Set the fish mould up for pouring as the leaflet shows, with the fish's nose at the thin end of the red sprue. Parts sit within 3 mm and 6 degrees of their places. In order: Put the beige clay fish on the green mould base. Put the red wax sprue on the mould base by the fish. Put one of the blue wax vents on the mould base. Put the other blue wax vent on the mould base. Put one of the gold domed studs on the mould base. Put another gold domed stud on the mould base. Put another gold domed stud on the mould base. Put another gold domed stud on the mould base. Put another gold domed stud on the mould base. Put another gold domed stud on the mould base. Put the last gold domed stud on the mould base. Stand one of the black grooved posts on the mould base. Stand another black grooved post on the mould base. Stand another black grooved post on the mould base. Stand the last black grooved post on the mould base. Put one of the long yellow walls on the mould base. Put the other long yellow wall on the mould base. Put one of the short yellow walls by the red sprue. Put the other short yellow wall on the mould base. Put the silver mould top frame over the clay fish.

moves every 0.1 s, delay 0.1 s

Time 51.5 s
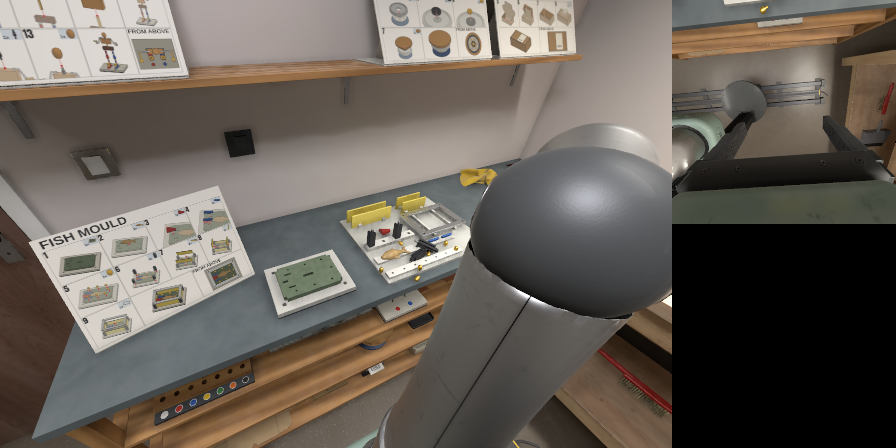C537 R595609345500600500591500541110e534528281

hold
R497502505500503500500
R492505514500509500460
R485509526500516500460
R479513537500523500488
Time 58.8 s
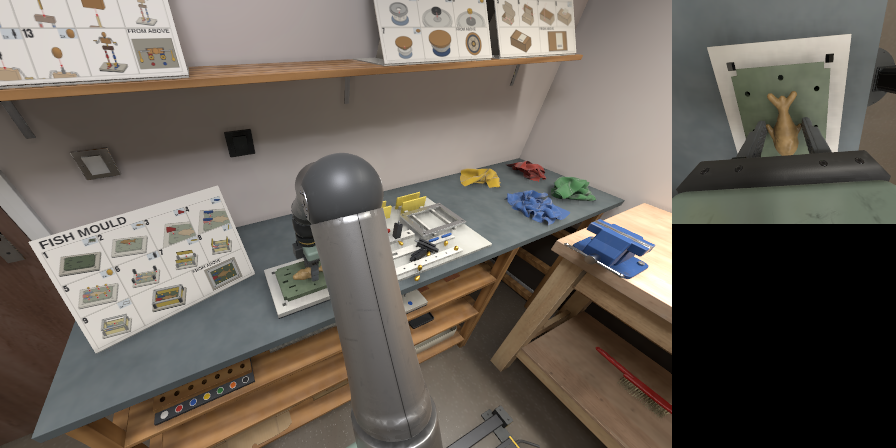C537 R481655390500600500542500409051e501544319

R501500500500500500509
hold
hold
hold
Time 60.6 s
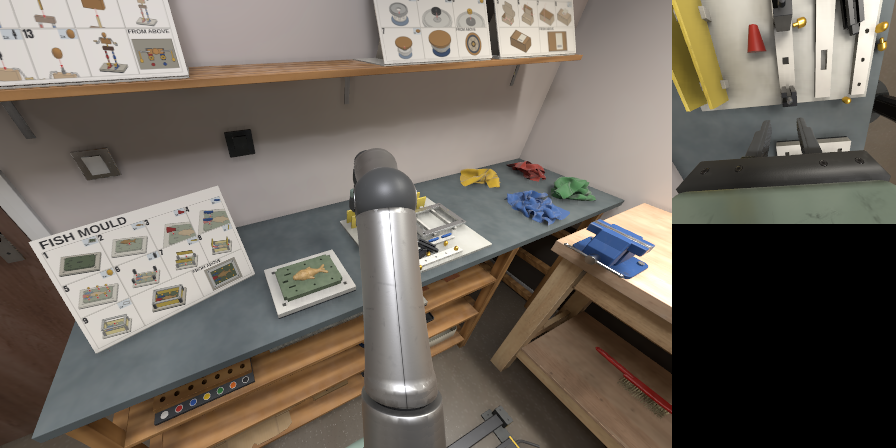C537 R527639430500600500541500409036e521561342

R543495537500501500500
R538499533
R529504526
R520509518501500500500
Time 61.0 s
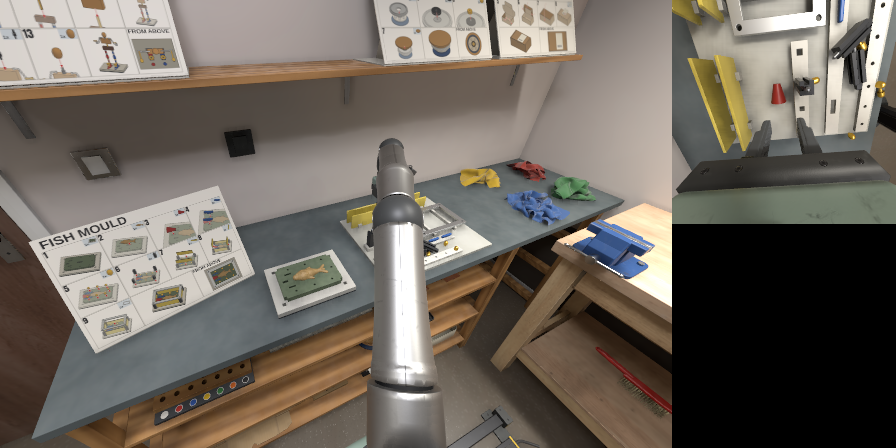C537 R543638443500600499540499408036e529578353

R510514510
R504518505
R501518502
R500519501
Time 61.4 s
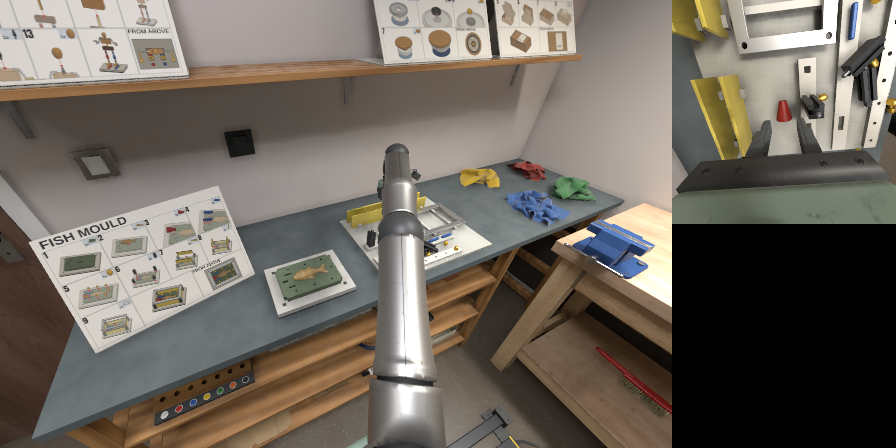C537 R547644447500600500540500408036e534592358

R500515500
R499510500
R500505500
hold
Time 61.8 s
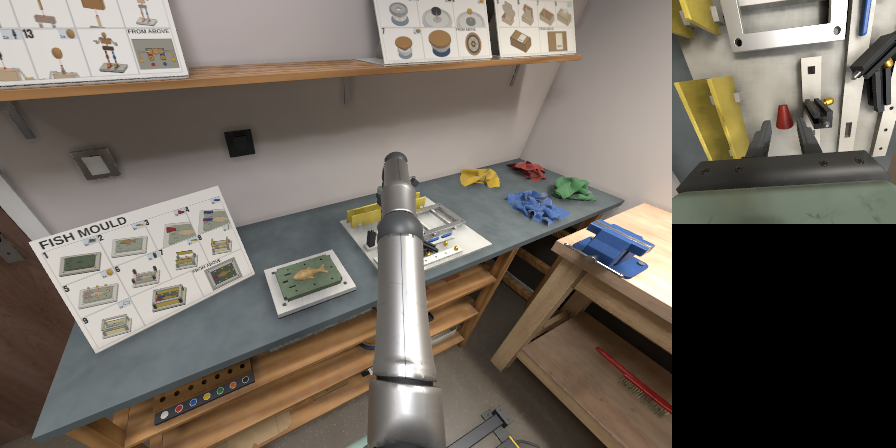C537 R547650447500600500540500408036e533591358

hold
hold
R499506500
R499513500
R499519501
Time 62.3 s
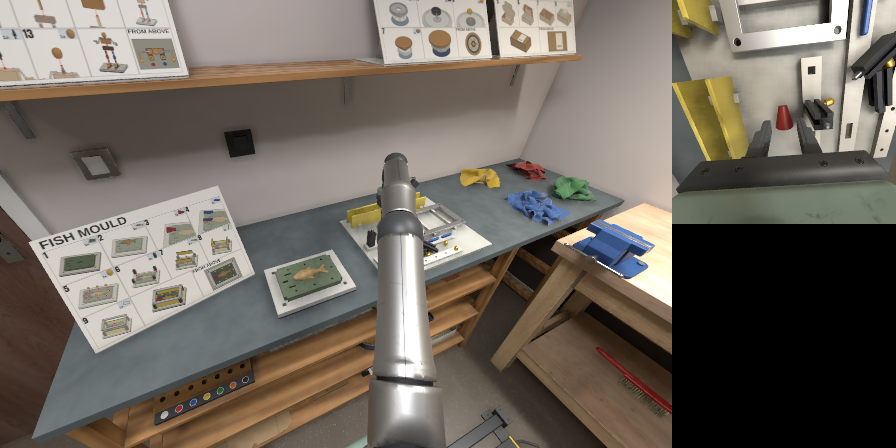C537 R547652447500600500540500408036e533591358

R500521500
R500516500
R500508500
R500504500
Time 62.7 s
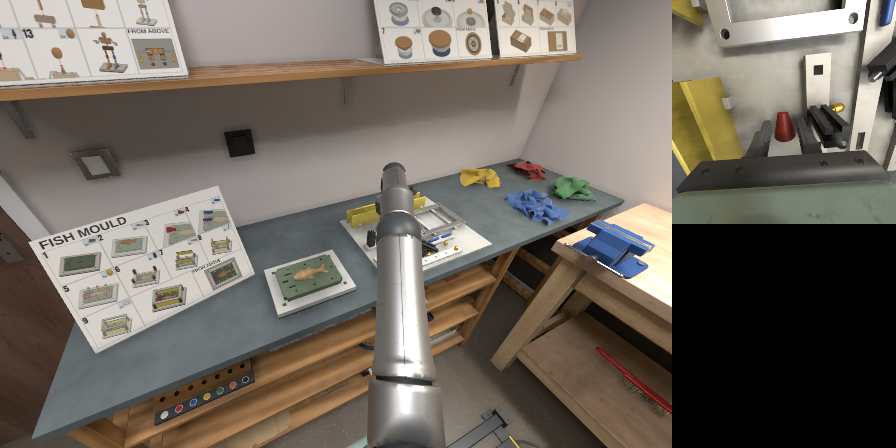C537 R547660447500600500540500408036e533592358

hold
hold
R500499500500500500464
hold
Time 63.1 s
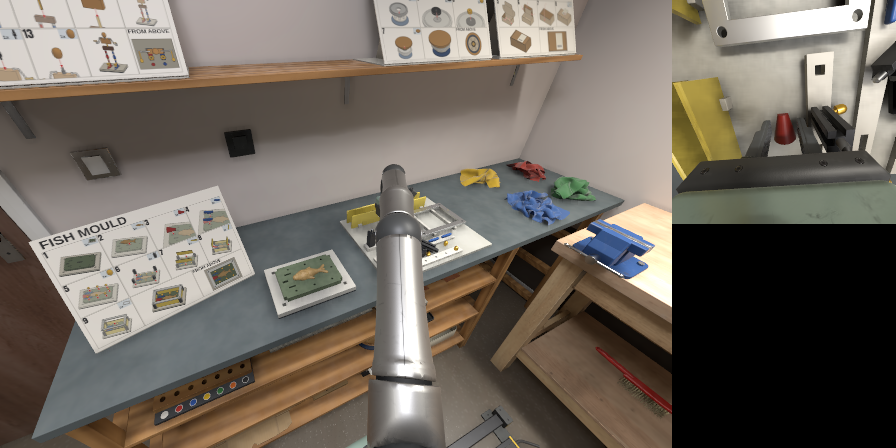C537 R547660447500600500540500408033e533592358

hold
hold
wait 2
R500492500
R500482500
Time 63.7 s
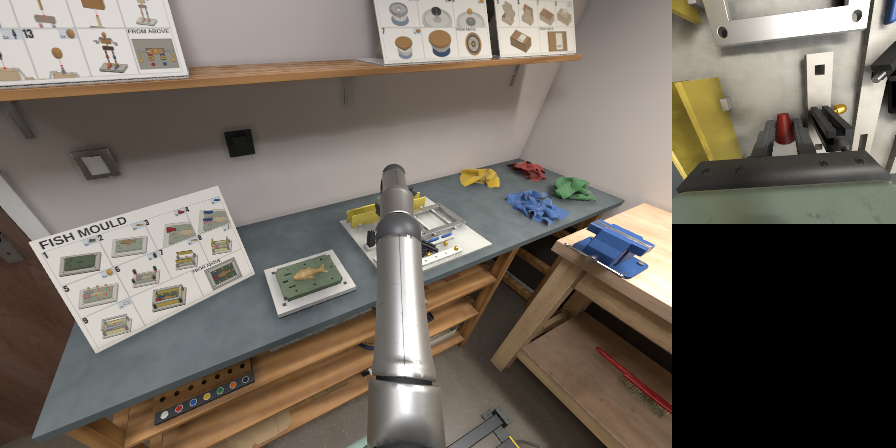C537 R547660447500600500540500408027e533592358

R498470499
R495464496
R485463489
R475467480
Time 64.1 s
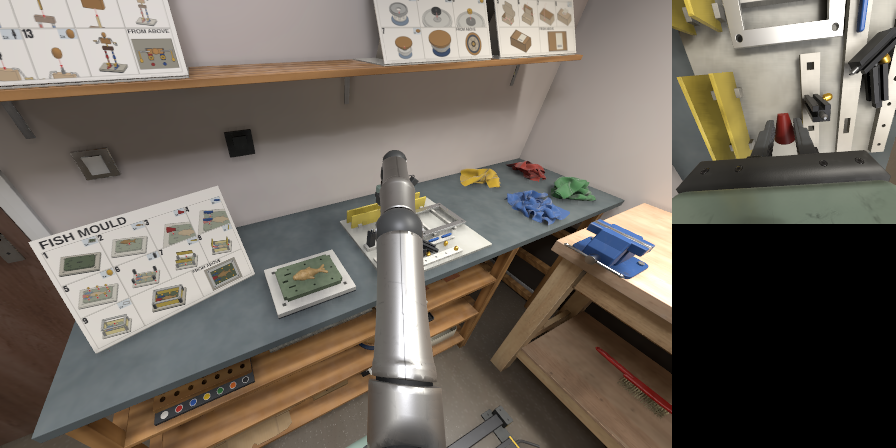C537 R543644445500600500540500408027e531584355

R463474471
R455482465
R451490462
R450496461
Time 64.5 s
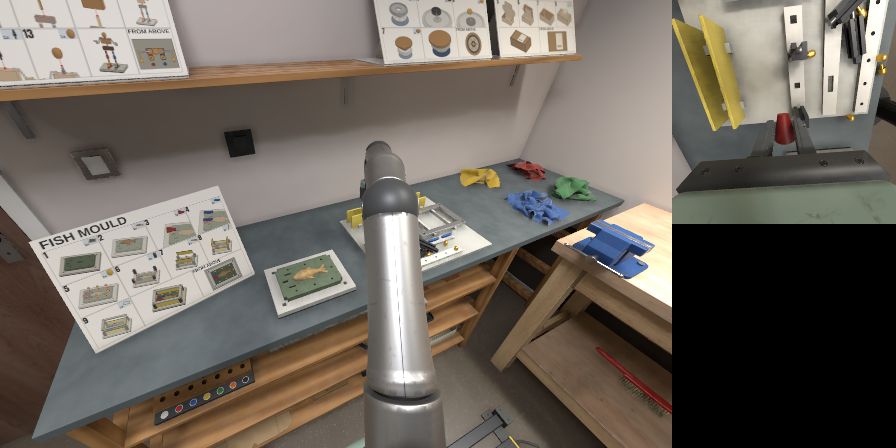C537 R528636433500600501540501408027e523566345

R449503460
R449507460
R449509460e484479473
R449509461
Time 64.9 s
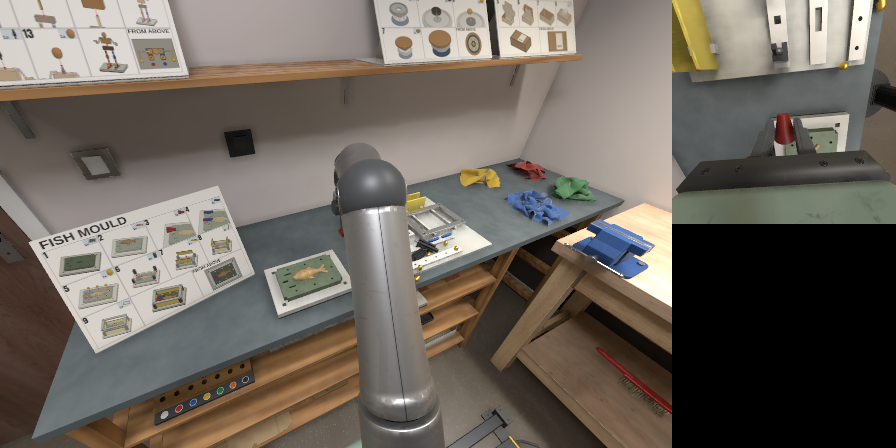C537 R505638415500600500540500408027e512551331

R449509461
R448509460
R449509460
R451510462
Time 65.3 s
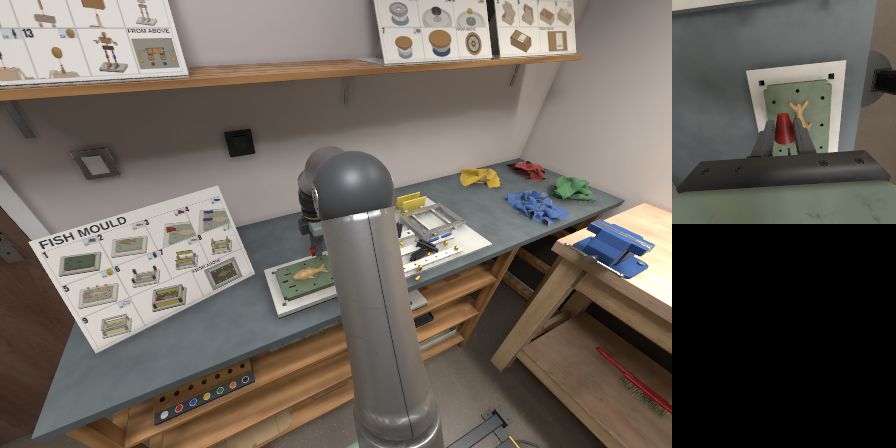C537 R479642395500600500540500408027e503543318

R457513466
R465516473
R476516482
R487513490
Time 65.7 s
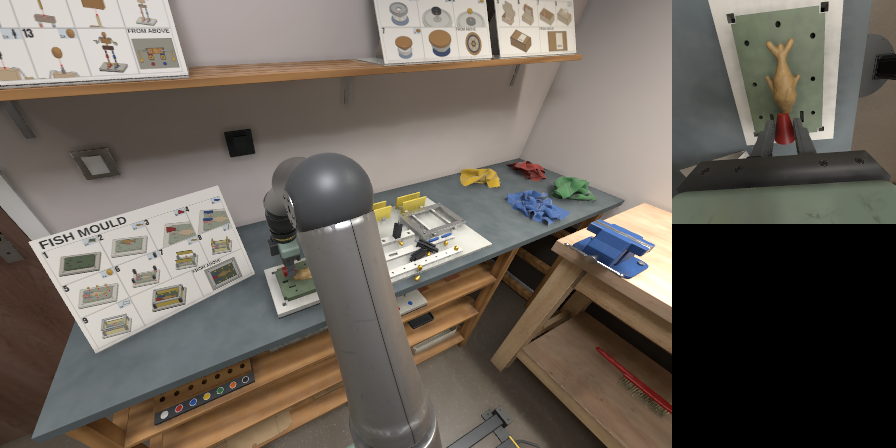C537 R464649383500600500540500408027e496542314

R495507496
hold
hold
hold
R500503500
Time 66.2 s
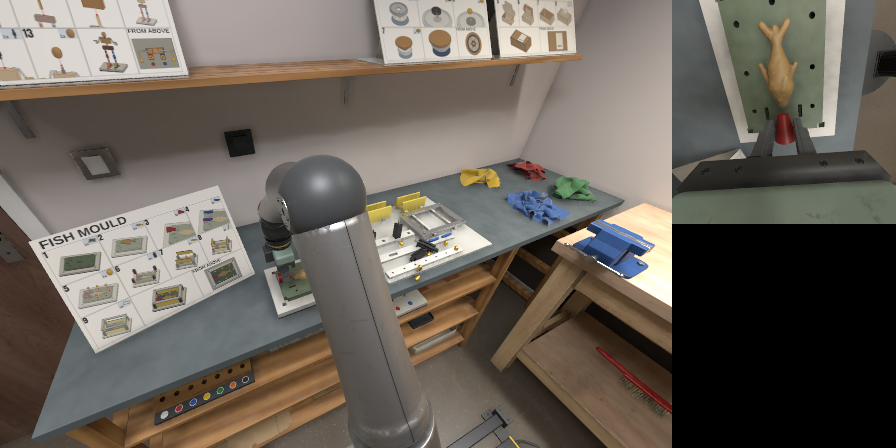C537 R462651382500600500540500408027e496542314

R501506500500499501500
R501508500
R501508500
R500507500
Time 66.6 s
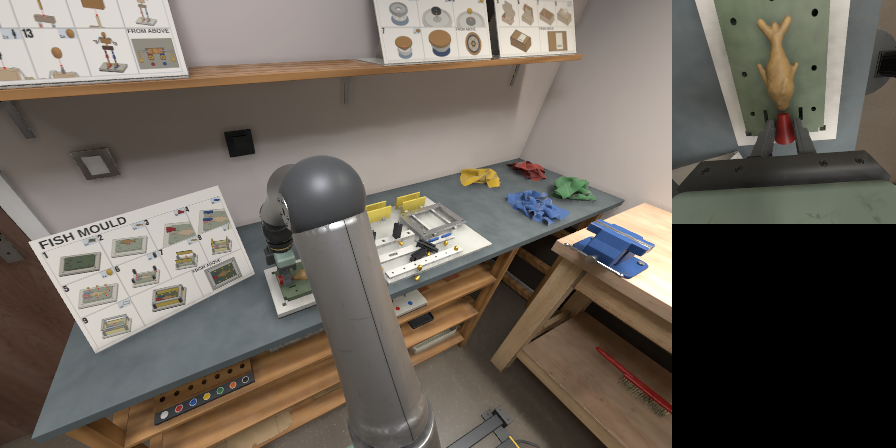C537 R462653382499600500541500409027e496543315

R500505500
R500503500
hold
hold
R500501500500500500510
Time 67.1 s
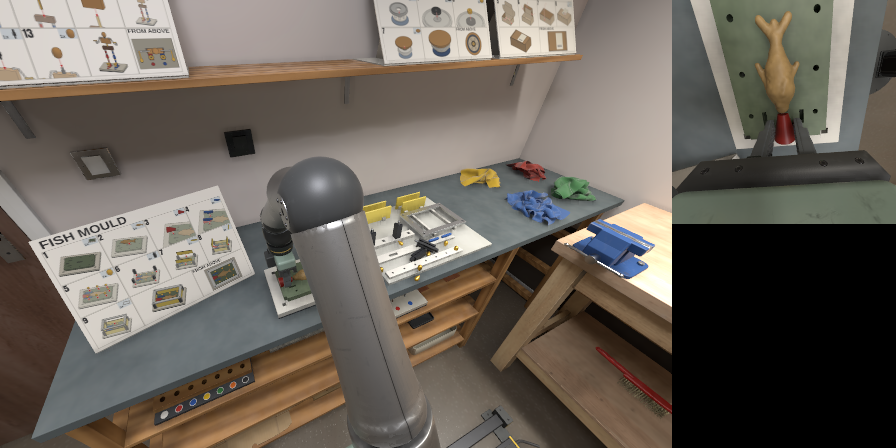C537 R462655382499600500541500409027e495544316

R500500500
R500500500
hold
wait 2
R502495501
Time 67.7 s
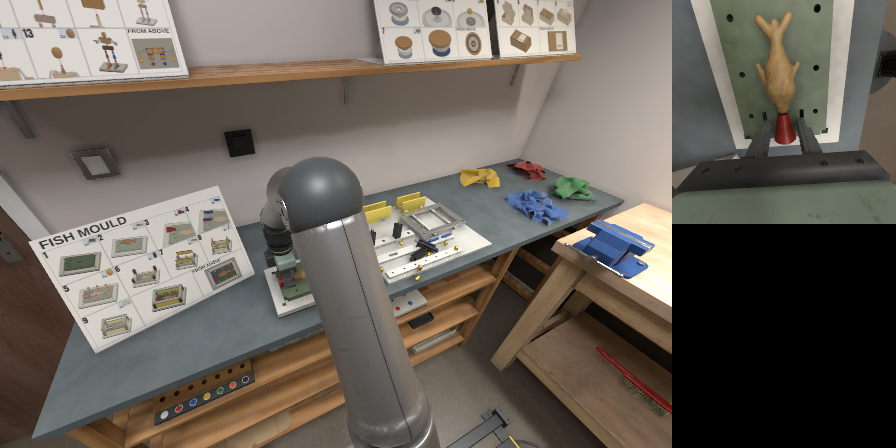C537 R462655382499600500541500409037e495544316

R506489503500500500484
R516485507
R528484512
R541487517
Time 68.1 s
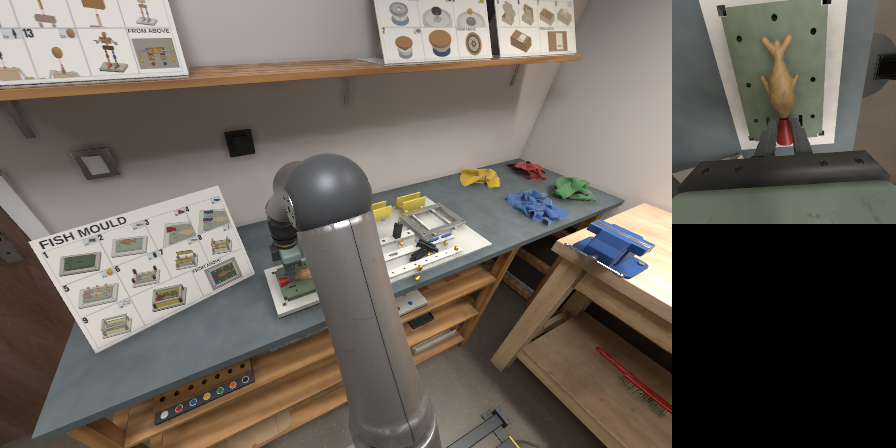C537 R468650384499600500541500409021e497542315

R551492521
R556495523
R558497523
R559498524
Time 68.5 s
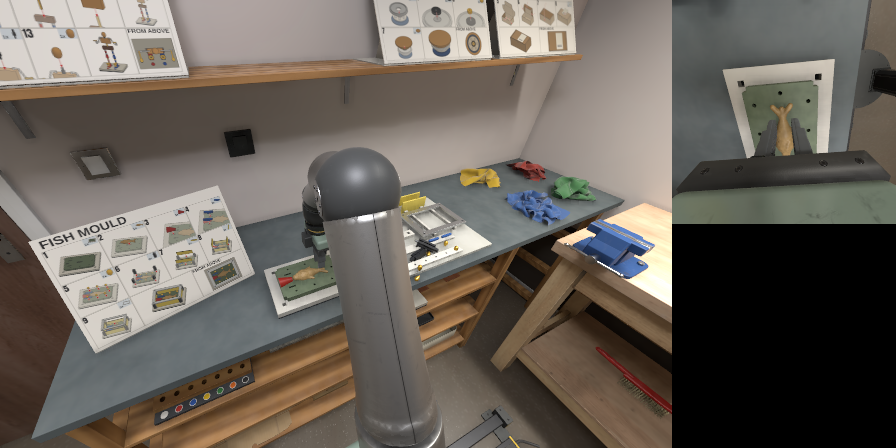C537 R494647395499600500541500409021e508542318

R559498524
R559499524e524508517
R558500524
R559501524
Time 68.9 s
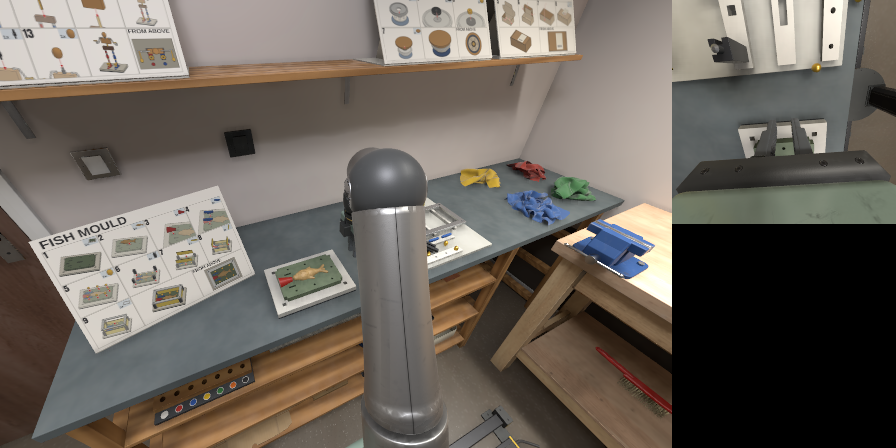C537 R520646405499600500541500409021e518545325

R558501524
R558502524
R558503524500500499500
R559504524
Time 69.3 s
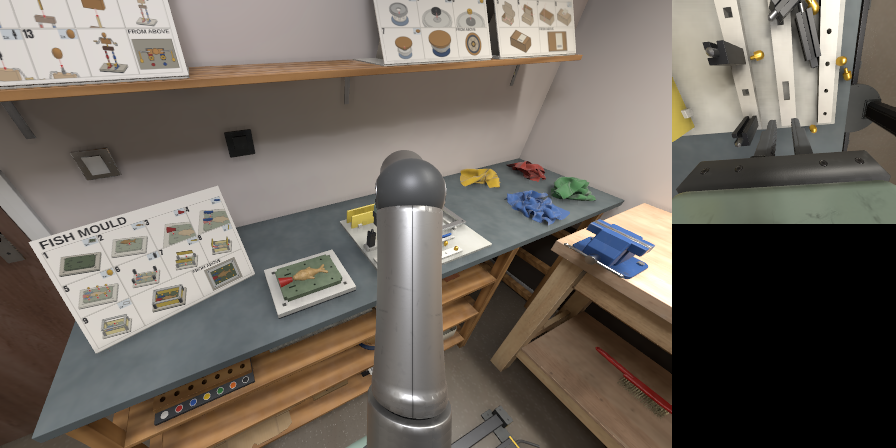C537 R546647416499600499541500409021e528554335

R559504524
R559505524
R558506524
R554506523
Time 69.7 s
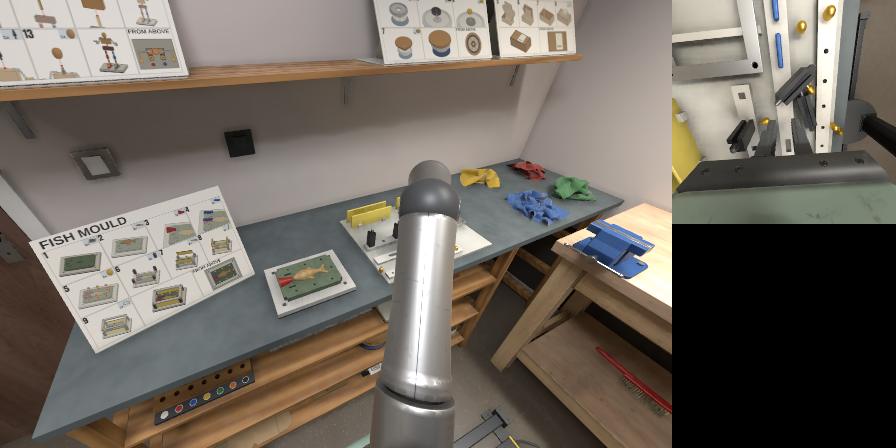C537 R569649425499600499541500409021e538564342

R549506521
R538505516
R527503511
R513501505
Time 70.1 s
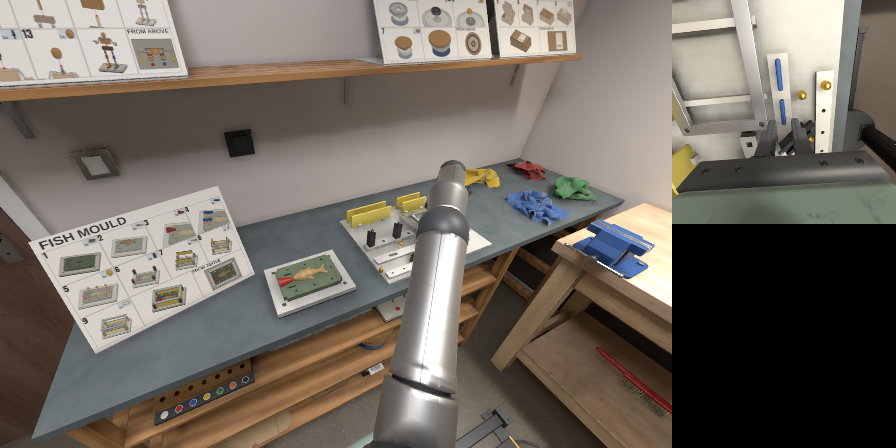C537 R588651433499600499541500409021e552584351

R504501502
hold
hold
R499505500
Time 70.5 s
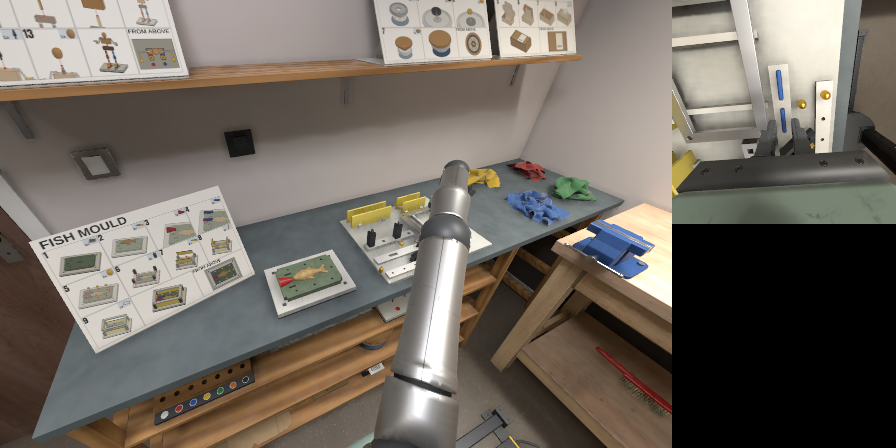C537 R591651434499600500541500409021e554589352

R499511501
R500516501501500499500
R500517501
R499512500
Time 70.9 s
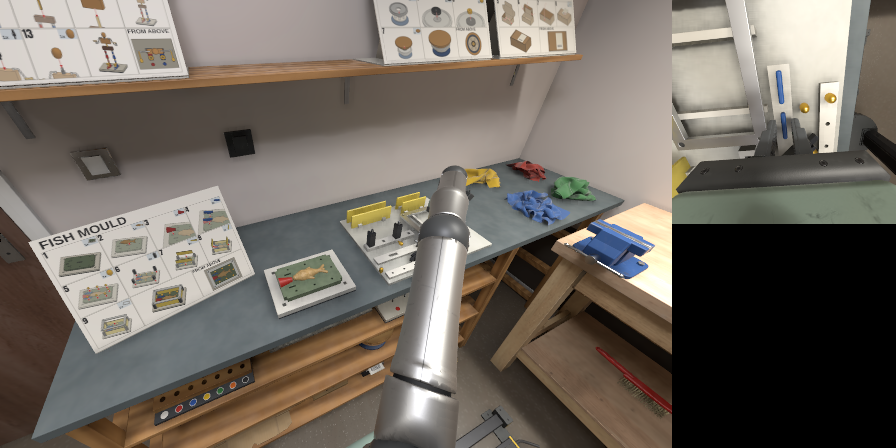C537 R591657435500600500541500409021e554589352

R500509501
R500503500
R500501500
hold
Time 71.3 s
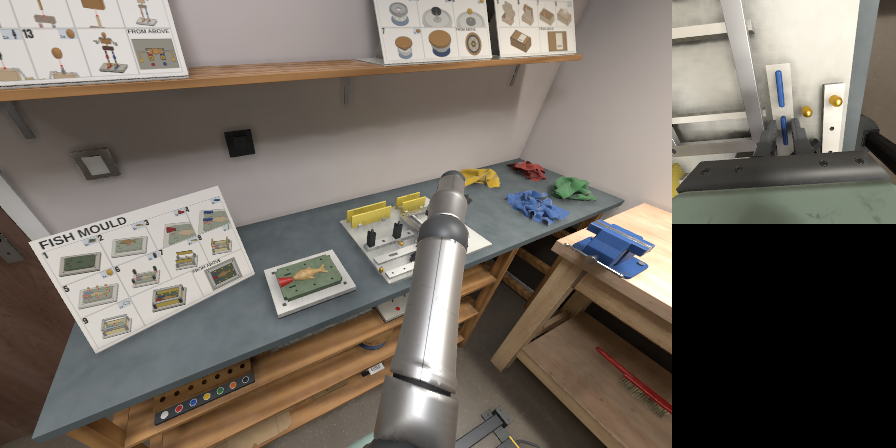C537 R591660434500600500541500409021e554590352

R500500500500500500480
hold
hold
hold
hold
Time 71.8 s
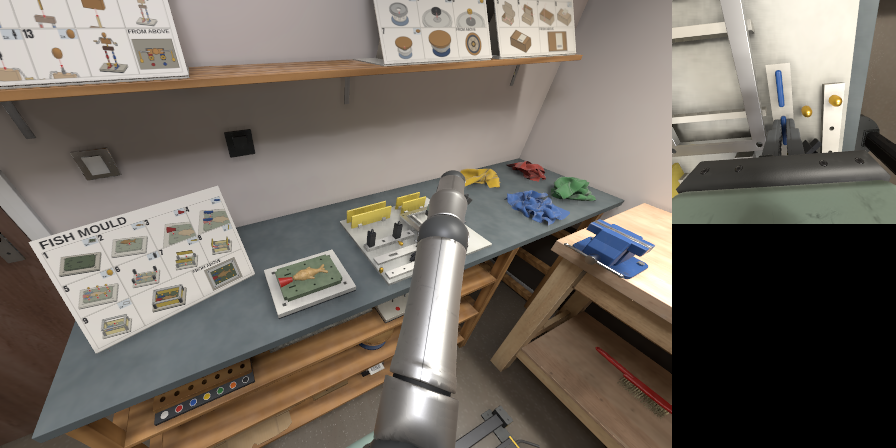C537 R591660435500600500541500409007e554589352

hold
R500495500
R499490500
R493482498
R486477495
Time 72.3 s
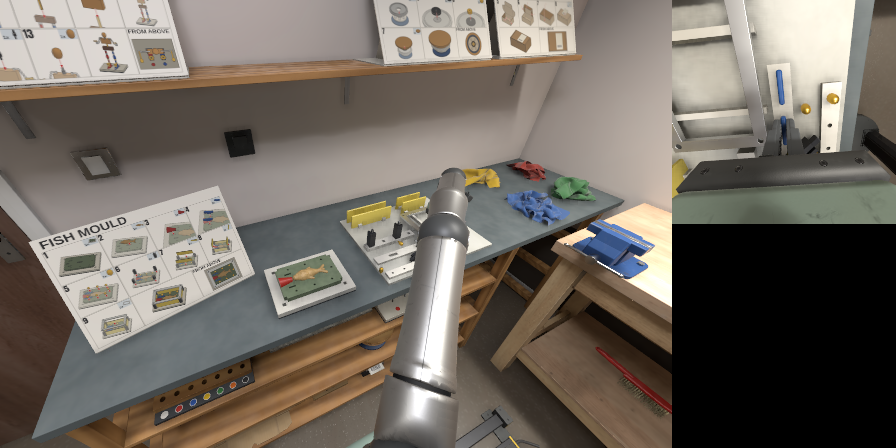C537 R589655434500600501541500409007e552587352

R474476490
R462480486
R452487483
R446494481
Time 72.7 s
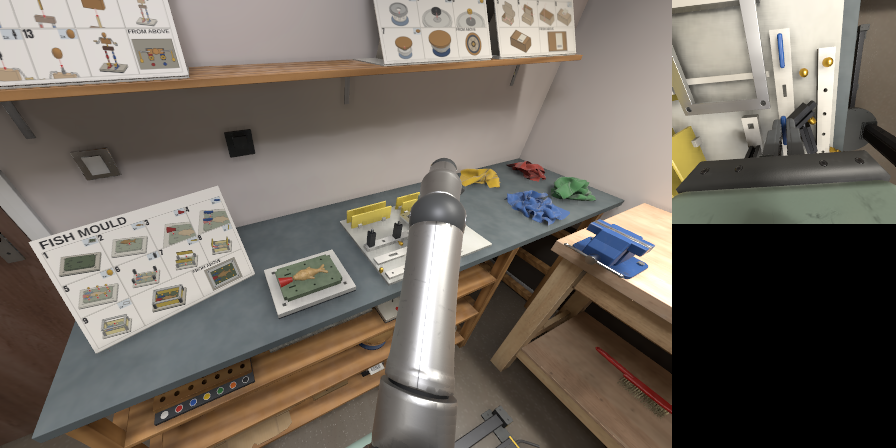C537 R576647430500600501541501409007e546574347

R443497480
R442498479e474471480
R443499479
R443499480
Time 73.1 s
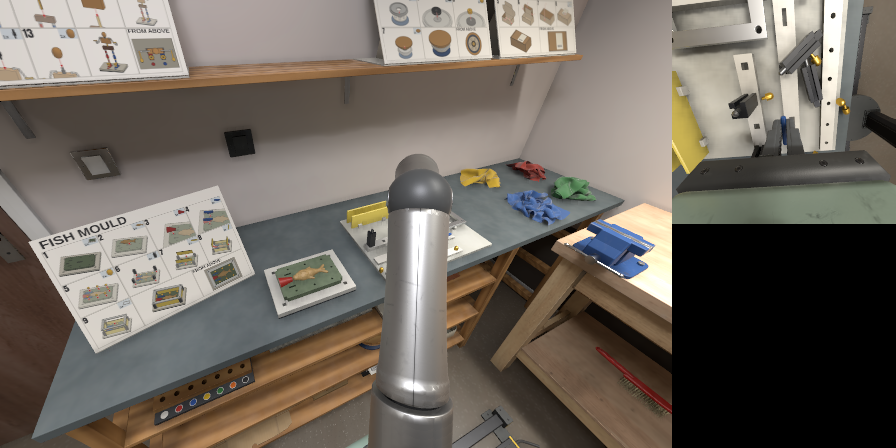C537 R548646419501600501541500409007e529555336

R441499480
R442499479
R443499479
R443499480
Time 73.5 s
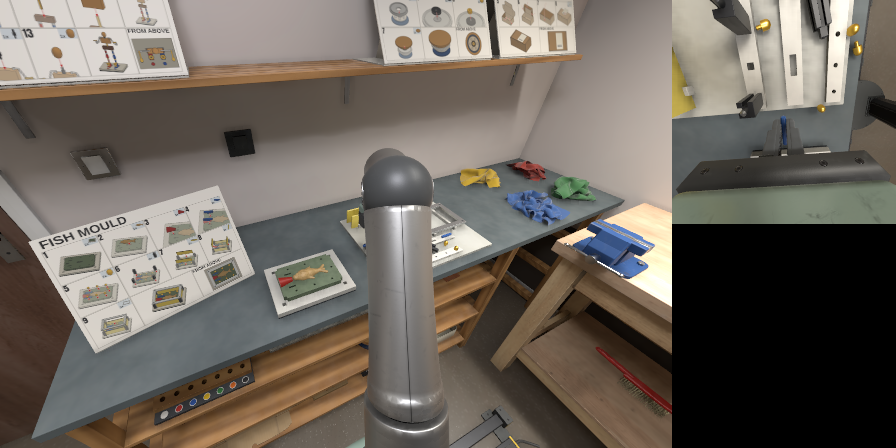C537 R522645410500600501541500409007e518548328

R442499480
R442499479
R442500479
R442500480
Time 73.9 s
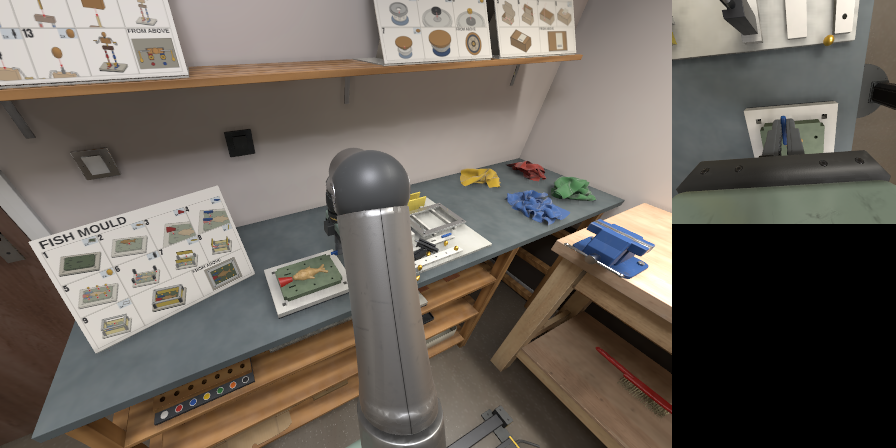C537 R496645401501600501541500409007e508544322

R443501480
R444502480
R451506482
R460510486
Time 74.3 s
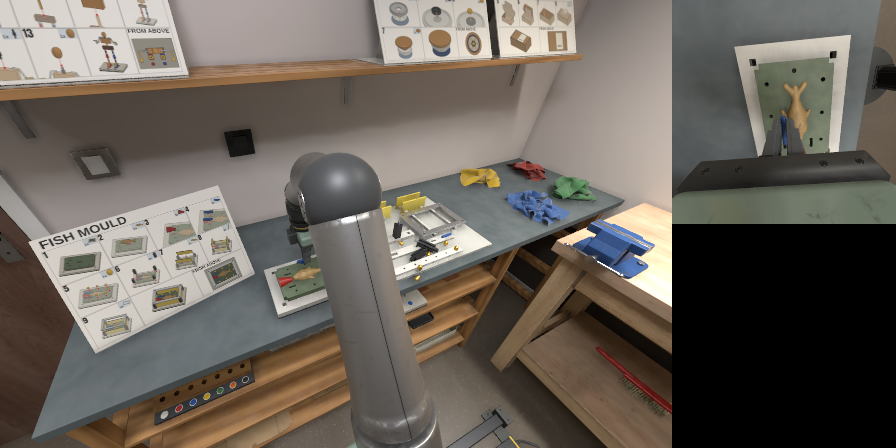C537 R474646393501600500541500409007e501543318

R474511491
R486510495
R495506498
hold
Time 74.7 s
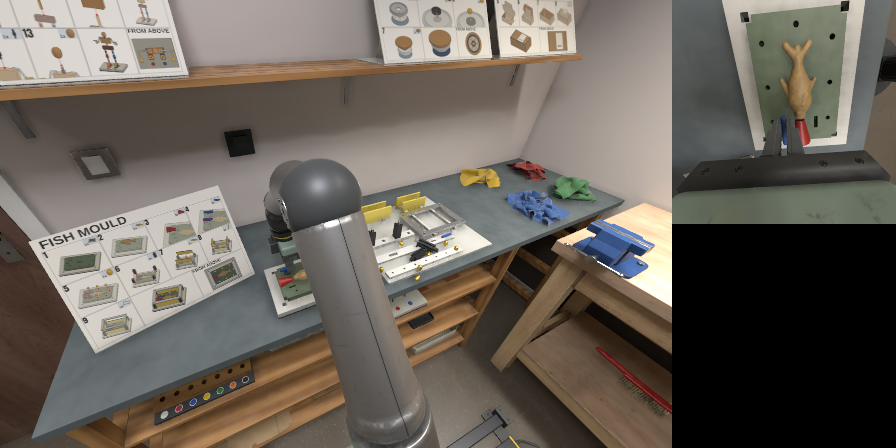C537 R464650390500600500541500409007e495545318

R500500500
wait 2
R500502500
R500505500
R500508500
